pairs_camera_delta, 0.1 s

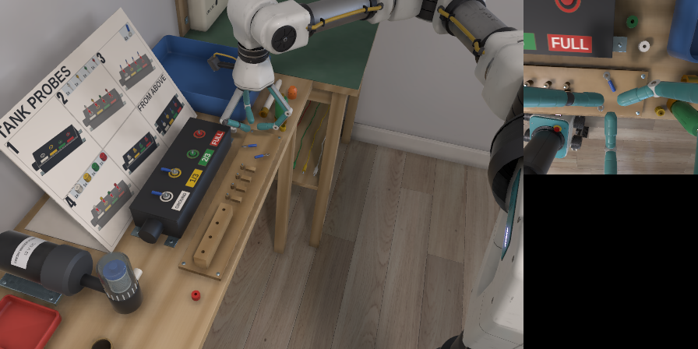R -20 -90 1023, -2 68 73, 71 -51 49, 18, tips 0 -16 167, 14 8 167, -13 8 167. Base. Camera 741, 1 -68 -73

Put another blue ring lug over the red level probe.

position x=+1 y=+19 z=+20 rotation rx=-0.1 ry=+0.0 rz=-0.7 thumb thumb_x=+0 thumb_y=+0 thumb_z=+0 index index_x=+0 index_y=+0 index_z=+0 middle middle_x=+0 middle_y=+0 middle_z=+0 | base forward=+0 left=+0 turn_left=+0.0
